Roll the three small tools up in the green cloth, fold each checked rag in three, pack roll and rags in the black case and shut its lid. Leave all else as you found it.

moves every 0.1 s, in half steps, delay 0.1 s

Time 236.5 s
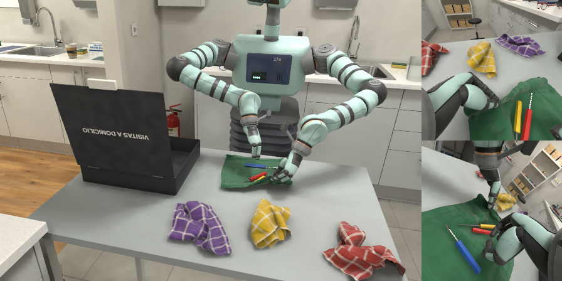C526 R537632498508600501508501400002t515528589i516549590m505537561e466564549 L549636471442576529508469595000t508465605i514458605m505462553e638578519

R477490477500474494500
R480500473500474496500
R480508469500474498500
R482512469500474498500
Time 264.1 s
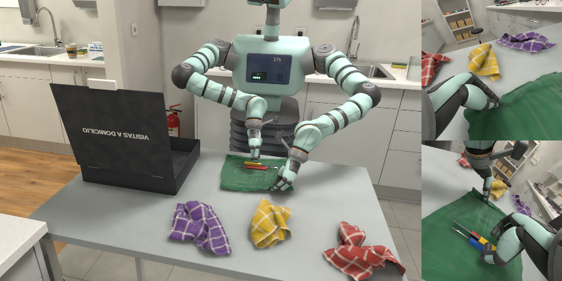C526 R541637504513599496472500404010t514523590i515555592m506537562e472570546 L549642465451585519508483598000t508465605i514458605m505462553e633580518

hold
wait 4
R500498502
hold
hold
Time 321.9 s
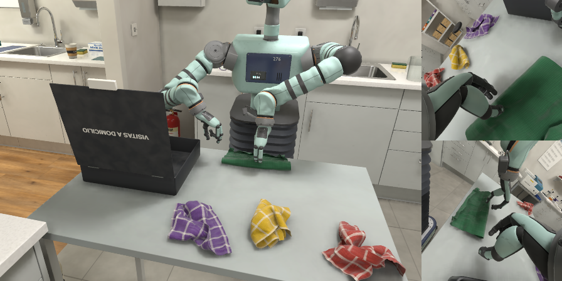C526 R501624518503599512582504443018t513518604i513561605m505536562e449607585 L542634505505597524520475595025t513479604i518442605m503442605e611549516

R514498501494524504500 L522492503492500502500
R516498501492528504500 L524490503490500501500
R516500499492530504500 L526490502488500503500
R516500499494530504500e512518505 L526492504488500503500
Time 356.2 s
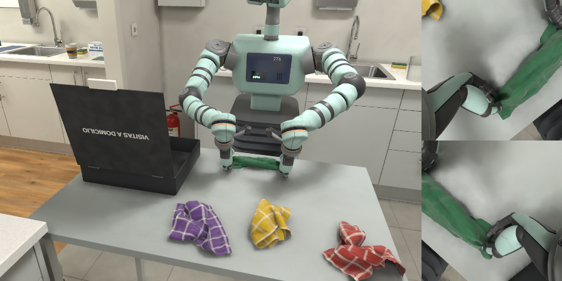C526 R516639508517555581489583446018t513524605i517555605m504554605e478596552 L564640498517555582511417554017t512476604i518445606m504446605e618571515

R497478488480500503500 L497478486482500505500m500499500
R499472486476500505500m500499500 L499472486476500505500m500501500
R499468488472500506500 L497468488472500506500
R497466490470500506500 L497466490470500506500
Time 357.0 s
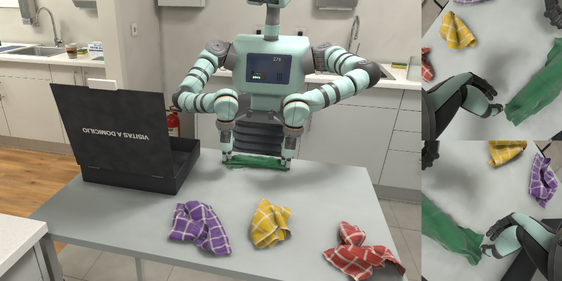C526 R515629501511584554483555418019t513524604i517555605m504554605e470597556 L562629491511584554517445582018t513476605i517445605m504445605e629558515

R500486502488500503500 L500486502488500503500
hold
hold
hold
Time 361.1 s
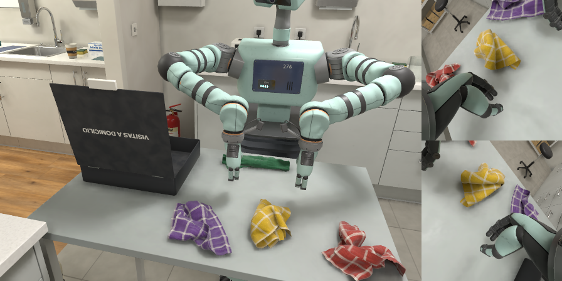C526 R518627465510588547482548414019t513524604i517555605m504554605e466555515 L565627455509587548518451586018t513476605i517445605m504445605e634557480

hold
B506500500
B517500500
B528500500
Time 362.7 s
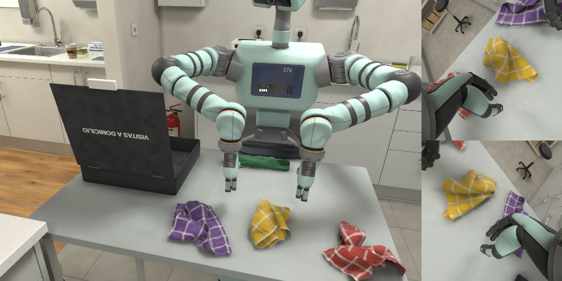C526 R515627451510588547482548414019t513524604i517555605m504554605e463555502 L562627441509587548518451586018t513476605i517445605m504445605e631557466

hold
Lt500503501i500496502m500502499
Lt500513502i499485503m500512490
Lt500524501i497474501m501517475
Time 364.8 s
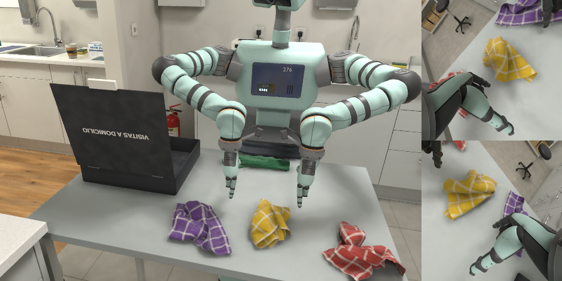C526 R515627451510588547482548414057t513491604i513586605m505536563e463555502 L562627442509588547518452586056t513507604i513413604m505463563e631557467

R498490498492496498500t500514500i500488500 L503496488495504510500t500488500i500512500
R496488498490496497500t500511500i500490500 L503494482493504514500t500489500i500512500
R494486496486494495500t500511500i500489500 L505492478493506518500t500487500i500512500
R496484496484494495500t500512500i500489500 L506492474491508521500t500487500i500513500
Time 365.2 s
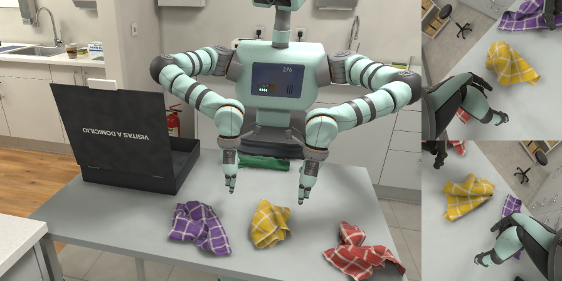C526 R514625450511591541486542410034t513507605i513571606m505536563e459555504 L563626438503590544525457587032t513491605i513429605m505463563e636559467

R494482496482494495500t500505500i500497500 L506492472491508523500t500490500i500512500
R494484494482494495500t501516497i501487497m500500498 L506494472491506523500t500491500i500512500
R494484494482494495500t500501500i500497500m500501500 L506494472489506521500t500499499i500503499
R494484496484492495500t500501500i500496500 L504494472491508521500t501487496i502514496m500500498
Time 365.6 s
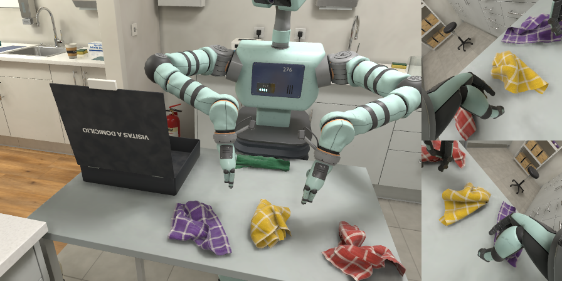C526 R513622448513595529492530405014t513520604i513559604m505536562e455555508 L563625431489592537536469588012t513478605i513443605m505463563e643564469

R492484496484492495500i499503501 L502498474493508524500t500497500i500504500m500500499
R494486496484494495500 L500502472495508524500i500501501m500500501
R496488496486494493500 L496506474497512522500t500499500i500500501m500500501
R496488494490492493500 L491510475501514522500t502483494i503516494m500500498
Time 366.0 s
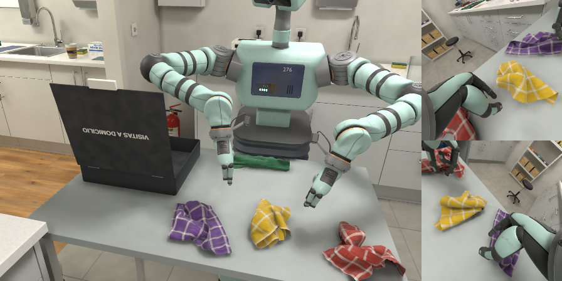C526 R512619446515597518498519402018t513518604i513561605m505537562e451556511 L563626424476591534547480586006t513474604i513448605m505464562e645571471

R496490494490492493500 L489514475503514522500t500497499i500502499m500500499
R498492496490492493500 L489516475503514520500t499505502i498494502m500500501
R498492496490492493500 L487516475503514520500t499508503i498492503
R498492496490492493500 L487514475501514520500m500500501
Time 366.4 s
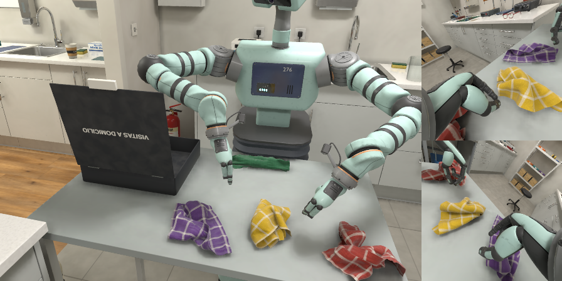C526 R511618444519597512505512401018t513518604i513561605m505537562e448558514 L560629418466585540559486580002t513471604i513450605m505463562e640581471

R498490496490492493500 L489514475501514520500
R498490496490494493500 L489514475503514520500i500499500
R498492496490494493500 L489514477501512518500
R498494496492494496500 L491512483501510514500
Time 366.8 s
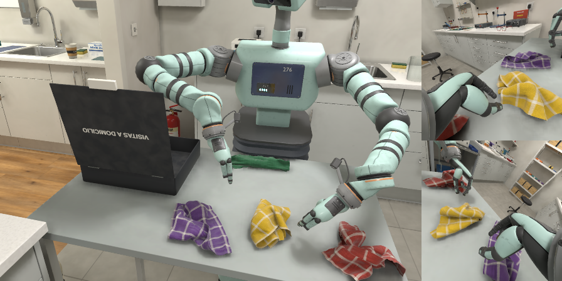C526 R511616443523597506511504401018t513518604i513561605m505537562e446560516 L557633412458578546569495572006t513474605i513448605m505463563e627588471

R498494500494496498500 L495508490501506510500
R500494500496498498500 L496504496500504508500
R502496502498498498500
hold
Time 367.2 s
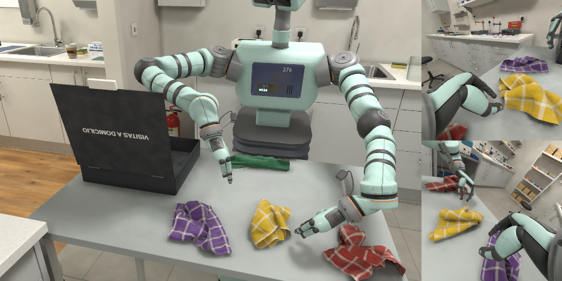C526 R510616442525597503514500401018t513518604i513561605m505537562e445560517 L556635409454574549573500569006t513474605i513448605m505463563e618588470

L502496504500500500500
hold
hold
hold
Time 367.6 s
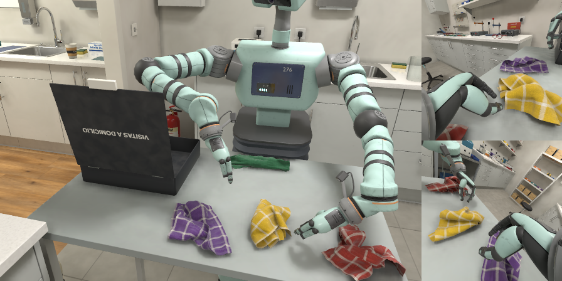C526 R511616442526597503514500401018t513518604i513561605m505537562e445561517 L556635409454574549573500569006t513474605i513448605m505463563e617588470

hold
L504494506
L504494508
hold
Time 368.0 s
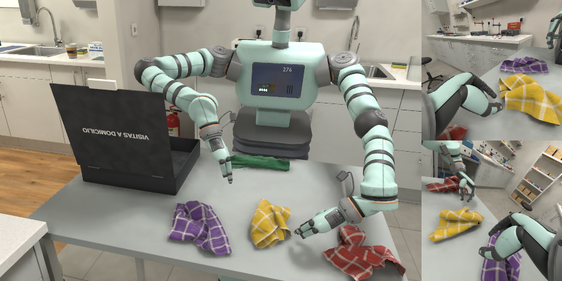C526 R511616442526597503514500401018t513518604i513561605m505537562e445561517 L556635409454574549573500569006t513474605i513448605m505463563e618588470

hold
hold
L500498506t500502500i499498500
L500500508
L497502510i500498500
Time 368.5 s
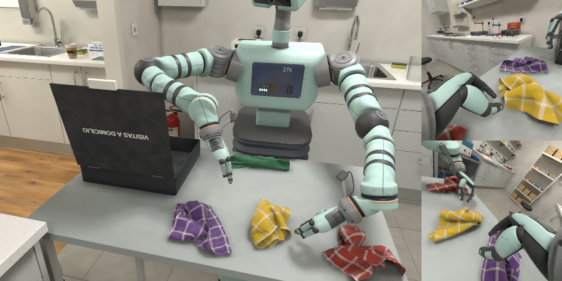C526 R511616442526597503514500401018t513518604i513561605m505537562e445561517 L556635410454574549573500569007t512475605i513447605m505463563e618588470

L495504512
L493506514
L493508514
L493508514
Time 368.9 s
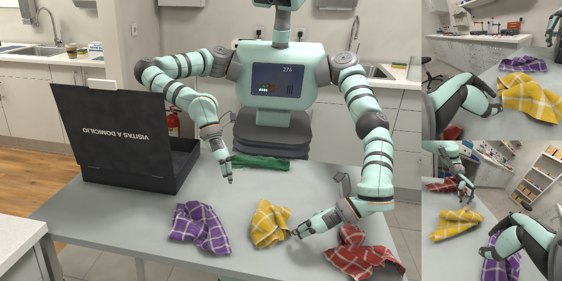C526 R511616442526597503514500401018t513518604i513561605m505537562e445561517 L554637411454574549573500569009t512476605i513445605m505463563e619590471

L493508514
L495510514
L495510516
L495506514
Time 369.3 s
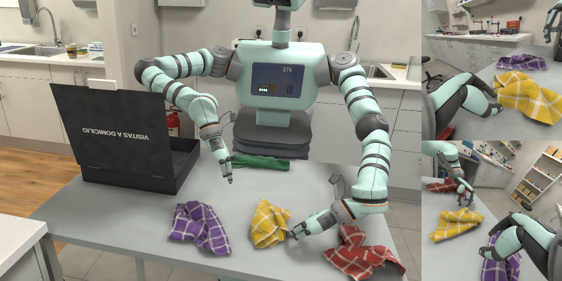C526 R511616442526597503514500401018t513518604i513561605m505537562e445561517 L552640413454574549573500569009t512476605i513445605m505463563e620593472

L497504512
L497504510
L498502508
hold
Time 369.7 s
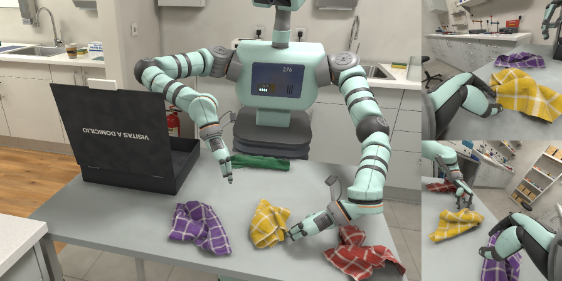C526 R511616442526597503514500401018t513518604i513561605m505537562e445561517 L552642415454574549573500569009t512476605i513445605m505463563e621594473

L502496504
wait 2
Lt500496500i500503500
L500498504t500494500i500505500
Lt500494500i500505500
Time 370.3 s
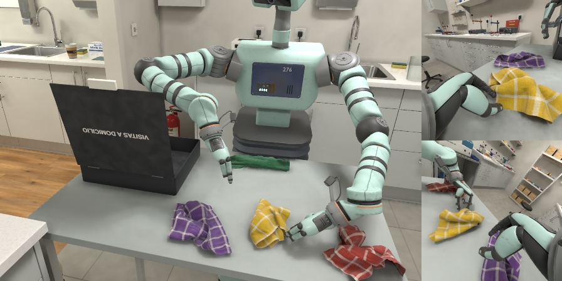C526 R511616442526597503514500401018t513518604i513561605m505537562e445561517 L551643415454574549573500569005t512473605i513448605m505463563e620594473

Lt500495500i500505500
L502496506t500495500i500505500
Lt500495500i501505500
Lt500495500i501506500
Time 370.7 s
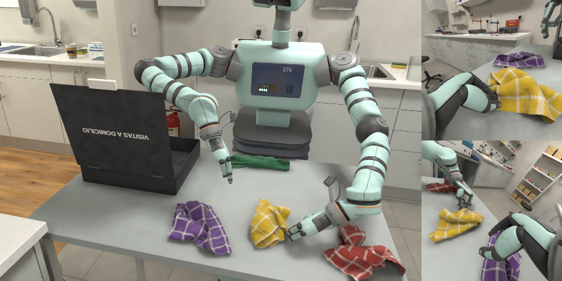C526 R511616442526597503514500401018t513518604i513561605m505537562e445561517 L551643415454574549573500569000t513467605i513454606m505463563e621594473

Lt500494500i501506499
Lt500494499i501506498
hold
Lt501489497i501510497m500500498
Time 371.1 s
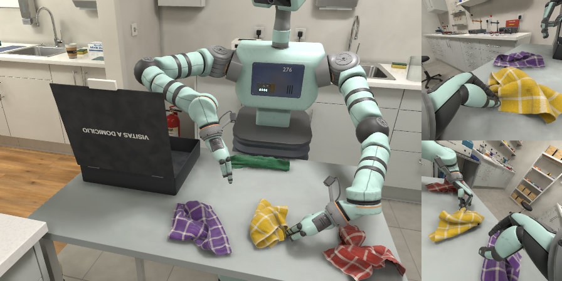C526 R511616442526597503514500401018t513518604i513561605m505537562e445561517 L551643415454574549573500569000t512464605i514456606m505463563e621594473

Lt501486495i502514494m500500497
Lt502485495i503515494
L502492504498500500500m500500497
L504488504498498498500
L508484504496498496500m500500497
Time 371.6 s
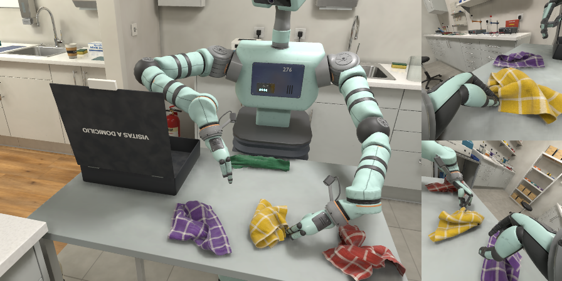C526 R511616442526597503514500401018t513518604i513561605m505537562e445561517 L551642415454575548572500569000t511464605i514457605m505463558e622594473

L508480506496498496500
L508478506496496498500m500500497
L508478506496496496500
L510476507494498496500m500500498e524482495
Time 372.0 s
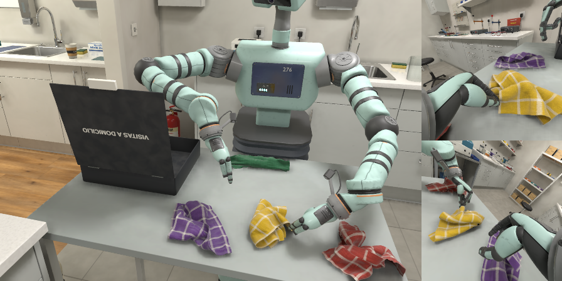C526 R511616442526597503514500401018t513518604i513561605m505537562e445561517 L553638416456578544571500571000t511464605i514457605m505463555e629592473

L508476506494498496500m500500498
L506482506
L506484506498498498500m500499498
L506488504
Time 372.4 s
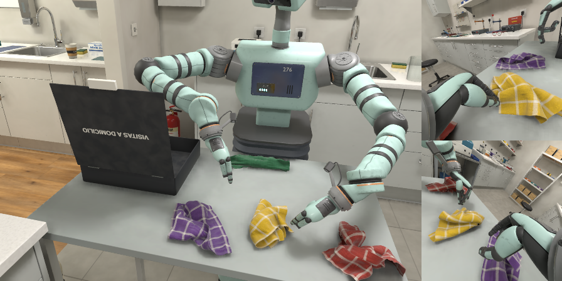C526 R511616442526597503514500401018t513518604i513561605m505537562e445561517 L554635417457581541569500572000t511464605i514457605m505463554e634589472

L502492504t502499499i500501500m500500501
L500494504498500500500m500501504
Lm500501506
L502496502t501496499i501505499
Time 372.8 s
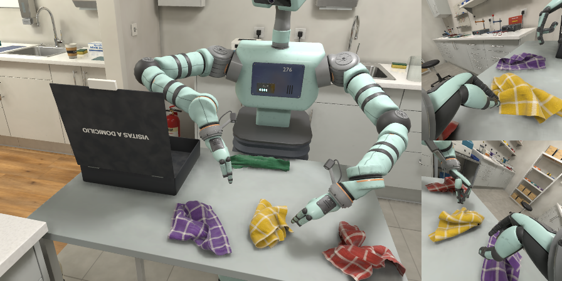C526 R511616442526597503514500401018t513518604i513561605m505537562e445561517 L554634417457581540569501572000t512465605i514455606m505463557e635589472

Lm500500503
hold
Lm500500501
L500498500t501496498m500500501
Li500502499m500500501
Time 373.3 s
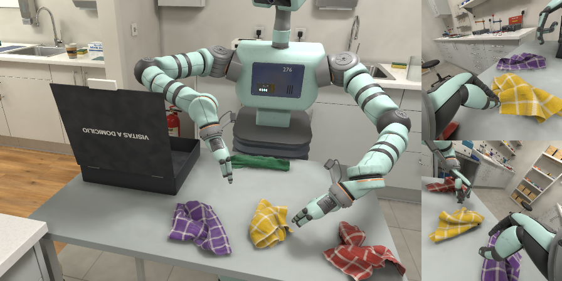C526 R511616442526597503514500401018t513518604i513561605m505537562e445561517 L555634417458581540569501572000t512466605i514457605m505463560e635589472

Lm500500501
hold
Lt501497499i500499500m500500501
hold
Lm500500501
Lt501496499i500499500
hold
hold
hold
hold
hold
hold
hold
hold
hold
hold
hold
hold
Lt500497499
Li500499500
hold
hold
Lt501496499
hold
hold
hold
hold
hold
hold
hold
hold
hold
hold
Lt500497499i500498500
hold
hold
Lt501497499
Lm500500499
Lt501496499i501499500
hold
Li500499500
hold
hold
hold
Lt500497499
hold
hold
hold
Li500499500
hold
hold
hold
hold
hold
hold
hold
hold
Li500499500
hold
hold
hold
hold
hold
hold
hold
hold
hold
hold
hold
hold
hold
hold
hold
hold
hold
hold
hold
Li500499500
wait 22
Li500499500
hold
Li500498500
L500496502498504498500t500503499i499493501
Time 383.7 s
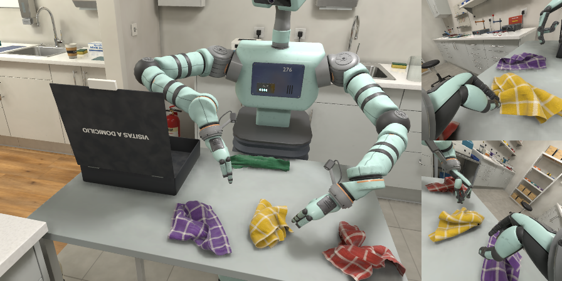C526 R511616442526597503514500401018t513518604i513561605m505537562e445561517 L554634417457581540569501572000t512467605i515459605m505463561e635589472

L500494504494510498500t500511500i499485502m500500501
L500492504492516498500t501515500i499480502
L500492504490520497500t501511500i498482501m500500501
L498492506486526495500i498489499
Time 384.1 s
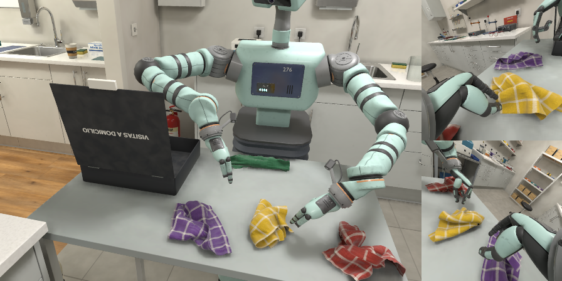C526 R511616442526597503514500401018t513518604i513561605m505537562e445561517 L554634417463584540576502565011t512478605i514446608m505463562e632588472

L498492508484528493500
L498490508484530493500t500500499i500500498
L500488506484530495500t500499500i500501498
L500490506484530495500
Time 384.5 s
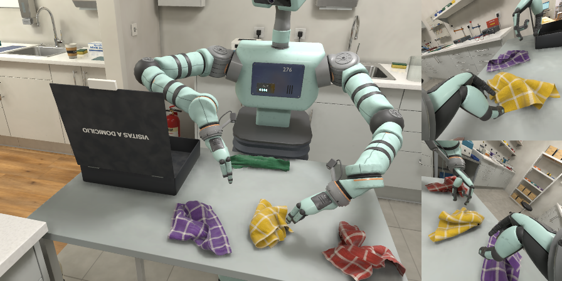C526 R511616442526597503514500401018t513518604i513561605m505537562e445561517 L554633417475590537588505546017t512481604i513440606m505463562e627587470

L498492508484530493500
L498490508484530493500
L500490508482530495500
L500490508482530495500
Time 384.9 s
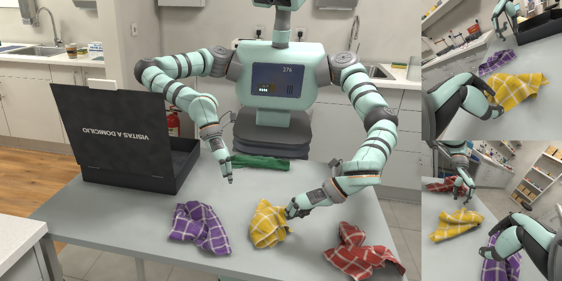C526 R511616442526597503514500401018t513518604i513561605m505537562e445561517 L554631418487595530597506524016t513480604i513441605m505463562e622584469

L500492508484530493500
L500492508484530493500
L500490508484530495500
L500492508484530497500
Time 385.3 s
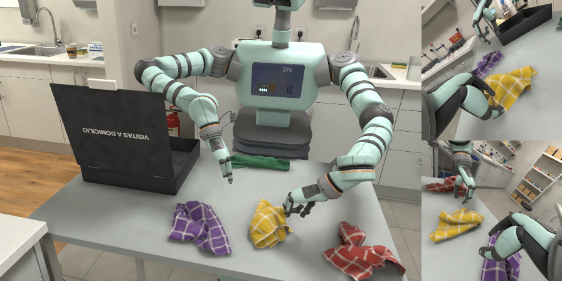C526 R511616442526597503514500401018t513518604i513561605m505537562e445561517 L554630419497598519600503500016t513480604i513441605m505463562e618582469

L499496510484530499500
L499500510486530503500
L499502510488530505500t500499500
L497502510488532507500
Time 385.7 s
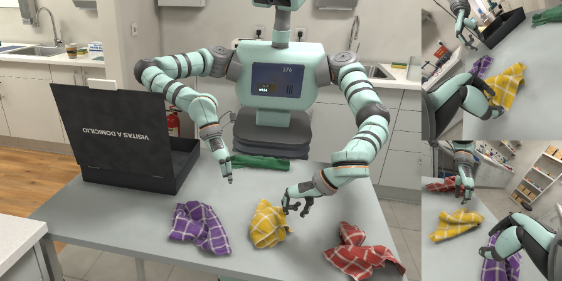C526 R511616442526597503514500401018t513518604i513561605m505537562e445561517 L554631420500600508597502476016t513480604i513441605m505463562e615582469

L500502508485532509500
L500502508486530507500
L499504510486530507500
L499504510486530507500
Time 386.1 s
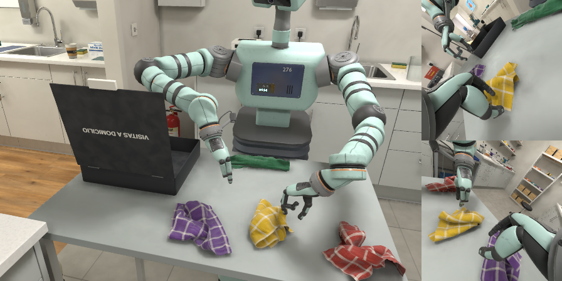C526 R511616442526597503514500401018t513518604i513561605m505537562e445561517 L553632421495600498588504453015t513479604i513441605m505463562e613584469

L499504510488530507500
L502504508487530509500
L502504508485530509500e490494497
L499504510486530507500e486494499
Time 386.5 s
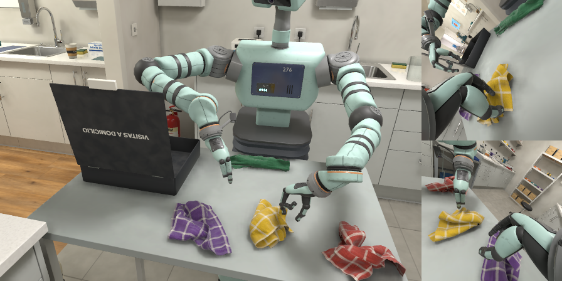C526 R510616442526597503514500401018t513518604i513561605m505537562e445561517 L552634422486599490574503433015t513479604i513441605m505463562e612584469

L499504510488528507500e482500501
L500510508492522506500e480504503
L500516506494514502500e478506503
L500522504e478504505
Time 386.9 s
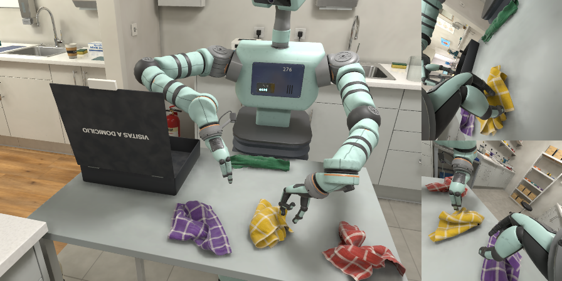C526 R511616442526597503514500401018t513518604i513561605m505537562e445561517 L551636422479597485560500420015t513479604i513441605m505463562e610585470

L500524504e478504507
L502520504e478504507
R502496502 L502516506e480502505
L502510506
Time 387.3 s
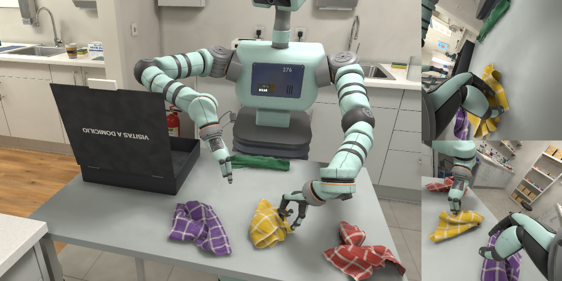C526 R510616442526597503514500401018t513518604i513561605m505537562e445560517 L551642422479597485559500419015t513479604i513441605m505463562e606586471

L502506504i500501500
hold
Lt500498500i500502500
Lt501494499i501506499m500500499
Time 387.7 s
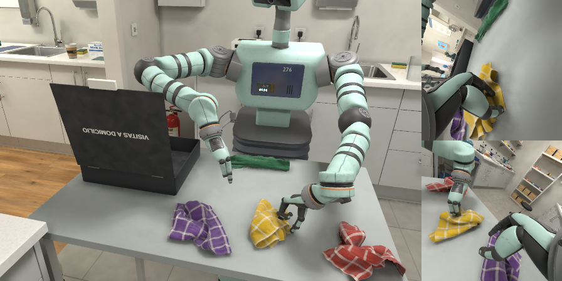C526 R511616442526597503514500401018t513518604i513561605m505537562e445561517 L551643422479597484559500419014t513479604i513441605m505463562e605586471

Lt501489498i501510498m500500497
Lt501492498i501508498
Lt500498500i500502500m500500497
Li499498501m500500497
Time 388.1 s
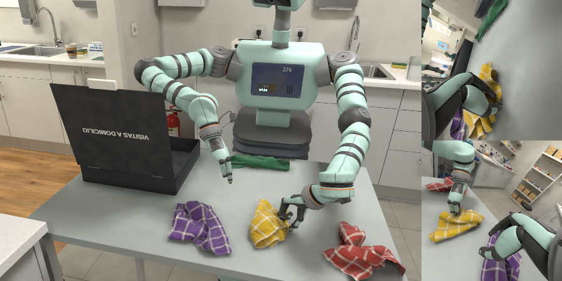C526 R511616442526597504514500401018t513518604i513561605m505537562e445561517 L551644422480597484559500419002t513471603i514450603m505463559e605586471

Lt499502501
Lm500500499
Lm500500501
Lt500498500i500502500
L502496506t500497499i500503499
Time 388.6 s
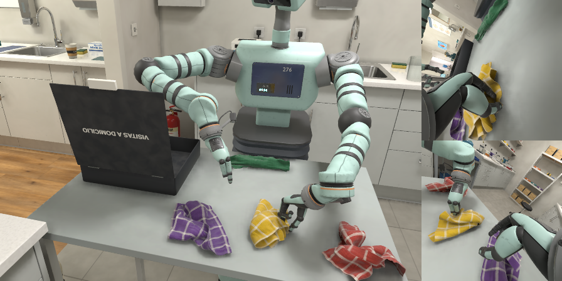C526 R510616442526597503514500401018t513518604i513561605m505537562e445561517 L551644422480597484559499419004t513472604i513448605m505463558e605586471

L500496506t501497499m500500499
L500496506t501497499i501503499m500500498
L502496508i500502500
L502496508t500499500m500499498
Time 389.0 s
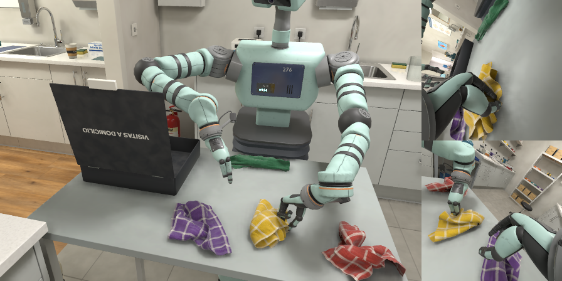C526 R510616442526597503514500401018t513518604i513561605m505537562e445561517 L550644423480597484559499419000t513469603i514452604m505463556e606587471

hold
L502496506t500499500
L502498508i500501500
L502498508
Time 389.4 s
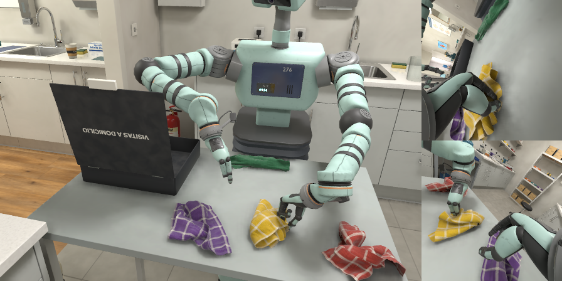C526 R510616442526597503514500401018t513518604i513561605m505537562e445560517 L550644423480597484559499419000t513468603i514452604m505463555e607587471

L502496506t500499500
Li500501500
L502496504t500499500
Lt500499500
Li500501500
Lt500499500
hold
Lt500498500i500501500
hold
Li500502500
L504496506
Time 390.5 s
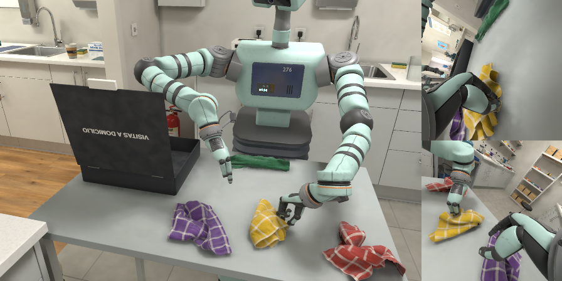C526 R511616442526597503514500401018t513518604i513561605m505537562e445561517 L550644424480597484559499419000t513466603i514454604m505462555e607587471

Lt500498499
Lt500498500i500502499
hold
hold
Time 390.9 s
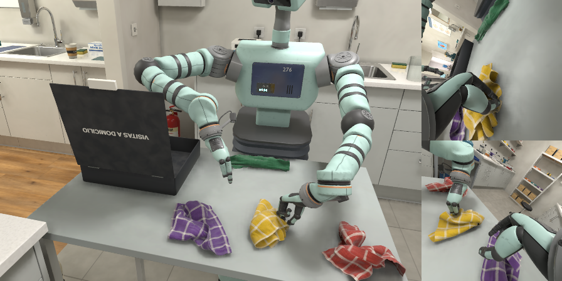C526 R511616442526597503514500401018t513518604i513561605m505537562e445561517 L550644424480597484559499419000t513465603i514455604m505462555e608588471

hold
L504492504t500498499
L504488504
L506484506
